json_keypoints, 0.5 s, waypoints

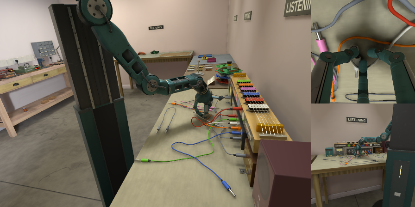R 132 505 17, -9 6 -99, -6 -100 -6, 19, tips 0 -19 152, 16 9 152, -14 8 151. Base. Camera 763 -252 505, -77 52 -38, 59 80 -10
{"arm": {"points": [143.0, 498.0, 136.6, 133.0, 524.8, 18.4, 130.7, 485.9, 16.2], "thumb": [0.0, -18.9, 152.3], "index": [15.8, 9.1, 152.0], "middle": [-14.1, 8.2, 151.1]}, "base": [0.0, 0.0, 0.000]}

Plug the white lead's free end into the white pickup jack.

{"arm": {"points": [144.0, 497.5, 158.8, 132.6, 524.6, 40.8, 130.9, 484.5, 38.6], "thumb": [0.0, -19.6, 152.6], "index": [15.5, 9.4, 152.0], "middle": [-15.4, 8.7, 151.6]}}
